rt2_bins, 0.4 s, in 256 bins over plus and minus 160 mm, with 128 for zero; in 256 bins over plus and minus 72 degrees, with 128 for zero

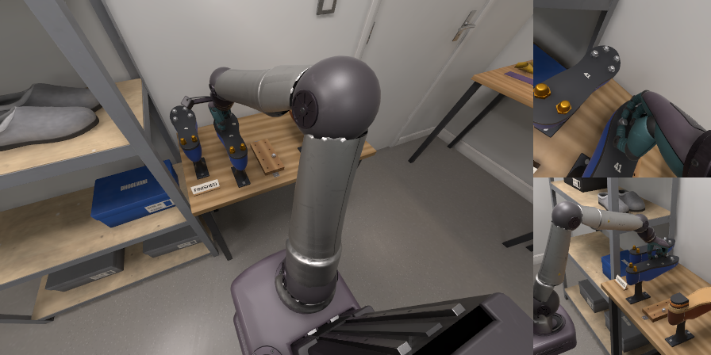R 609 43 168, -1 0 -100, 100 6 -1, 4, tips 18 33 106, 18 61 108, 7 43 67, -9 40 60, -21 41 54. Base. Camera 10 123 626, 56 -25 -79, -40 -91 0

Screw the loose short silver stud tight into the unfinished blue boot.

0 127 128 128 128 127 58 255 128 128 128 128 128 128 128 128 127 128 129 126 128 128 127 128 128 128
